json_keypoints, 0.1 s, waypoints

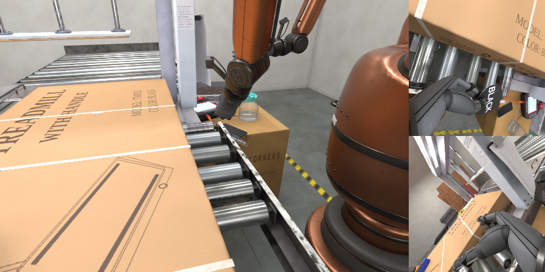R 517 -102 1037, 9 100 2, 96 -8 -26, 81, tips 13 -10 103, 18 89 104, 3 90 105, -11 90 102. L 490 129 913, 50 -83 -25, -15 -37 92, 0, tips 13 -34 104, 19 -43 105, 6 -42 105, -8 -36 47. Camera 171 733 1161, 47 -75 -46, -85 -53 -1
{"right": {"points": [506.8, -221.2, 1034.5, 469.1, -97.6, 1049.9, 565.8, -105.7, 1023.7], "thumb": [12.5, -10.3, 103.3], "index": [17.8, 89.0, 104.3], "middle": [3.3, 89.6, 105.3], "ring": [-10.6, 89.9, 102.2]}, "left": {"points": [429.8, 228.7, 943.9, 488.0, 125.4, 922.6, 491.0, 132.8, 904.3], "thumb": [13.1, -33.8, 103.9], "index": [19.4, -42.9, 105.1], "middle": [5.8, -41.8, 105.1], "ring": [-8.4, -35.8, 47.2]}}

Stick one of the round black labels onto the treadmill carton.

{"right": {"points": [506.6, -220.4, 1034.9, 468.9, -96.9, 1050.3, 565.7, -105.0, 1024.1]}, "left": {"points": [491.6, 279.6, 983.5, 538.0, 174.6, 947.3, 541.7, 184.1, 930.0], "thumb": [13.9, -43.6, 100.1], "index": [18.9, -38.0, 103.5], "middle": [4.5, -36.4, 103.0], "ring": [-8.3, -34.9, 48.0]}}
